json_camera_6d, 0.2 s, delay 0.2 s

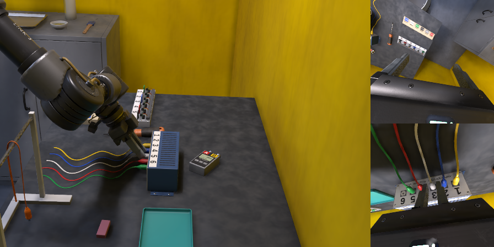R -129 83 1299, 53 76 38, 1 -46 89, 20. L -303 -564 1563, -4 89 46, -25 -45 85, 110. Camera 1533, 4 -89 -46
{"right": {"position": [-0.129, 0.083, 1.299], "rotation": [-0.848, 0.466, 0.250, 0.012, -0.456, 0.890], "gripper": 0.020}, "left": {"position": [-0.303, -0.564, 1.563], "rotation": [-0.966, 0.082, -0.244, -0.254, -0.455, 0.853], "gripper": 0.110}}

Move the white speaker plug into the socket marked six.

{"right": {"position": [-0.124, 0.094, 1.304], "rotation": [-0.849, 0.465, 0.249, 0.010, -0.458, 0.889], "gripper": 0.020}, "left": {"position": [-0.303, -0.564, 1.562], "rotation": [-0.966, 0.082, -0.244, -0.254, -0.455, 0.853], "gripper": 0.110}}
